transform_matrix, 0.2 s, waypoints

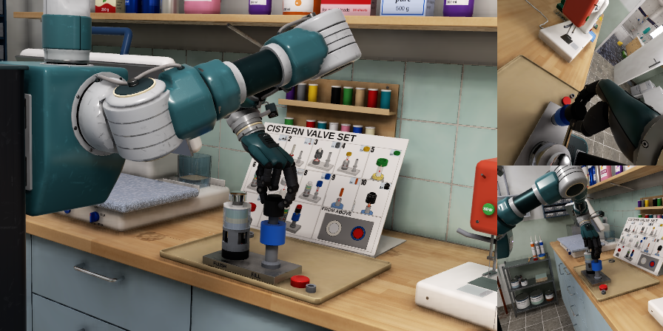R 488 -105 165, 1 0 -100, -5 -100 0, 35, tips 15 21 124, 24 70 125, 7 71 125, -10 41 58, -22 41 52. Base. Camera -618 -880 469, 78 60 -17, 61 -79 4
matrix: 0.999 -0.047 0.015 0.488 -0.048 -0.999 0.004 -0.105 0.015 -0.004 -1.000 0.165; gripper: 0.035; thumb: 0.015 0.021 0.124; index: 0.024 0.070 0.125; middle: 0.007 0.071 0.125; ring: -0.010 0.041 0.058; little: -0.022 0.041 0.052
base: 0.000 0.000 0.000

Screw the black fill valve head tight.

matrix: 0.862 -0.506 0.012 0.486 -0.506 -0.862 0.002 -0.106 0.009 -0.007 -1.000 0.165; gripper: 0.021; thumb: 0.016 0.037 0.121; index: 0.023 0.062 0.123; middle: 0.006 0.065 0.123; ring: -0.010 0.041 0.057; little: -0.021 0.041 0.051
